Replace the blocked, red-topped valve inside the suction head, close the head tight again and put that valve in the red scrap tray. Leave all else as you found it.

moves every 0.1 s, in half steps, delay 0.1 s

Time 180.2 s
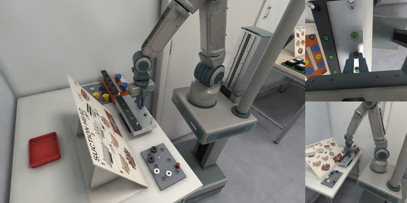C539 R497639408500600501587500549011e551512418

R500516500
R500512500
hold
hold
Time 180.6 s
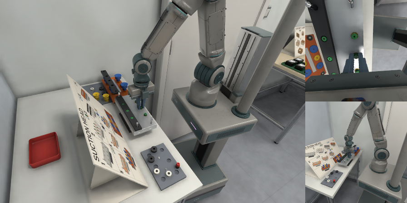C539 R497642408500600501587500549011e550513417

R500502500500500500515
hold
R500500500
hold
R498486501
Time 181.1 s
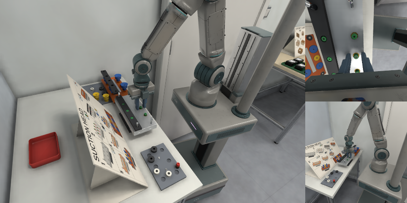C539 R497642408500600501587500549026e550513417

R497464502
R482450520
R458450547
R433460571500502500516
